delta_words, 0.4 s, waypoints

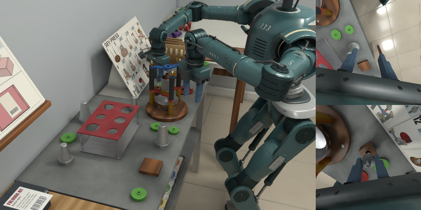R 6 739 1441, 0 100 0, -68 0 73, 29. L 126 606 1046, 0 100 0, 62 0 -79, 50. Base. Camera 828, 0 53 85, 100 -1 0

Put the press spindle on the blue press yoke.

R right 4 up 141 near 17 close 8 L right 0
